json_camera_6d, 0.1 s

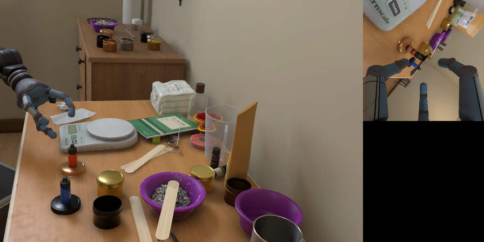R -320 4 946, 67 67 -31, 41 -69 -59, 69, tips 0 -43 146, 37 22 147, -37 21 147. Camera 1203, 10 -91 -40
{"arm": {"position": [-0.320, 0.004, 0.946], "rotation": [0.615, -0.271, 0.741, 0.411, -0.691, -0.594], "gripper": 0.069, "thumb": [0.000, -0.043, 0.146], "index": [0.037, 0.022, 0.147], "middle": [-0.037, 0.021, 0.147]}}

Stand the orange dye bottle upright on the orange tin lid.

{"arm": {"position": [-0.323, -0.001, 0.947], "rotation": [0.615, -0.269, 0.742, 0.403, -0.701, -0.588], "gripper": 0.070, "thumb": [0.000, -0.043, 0.146], "index": [0.037, 0.021, 0.146], "middle": [-0.038, 0.022, 0.146]}}
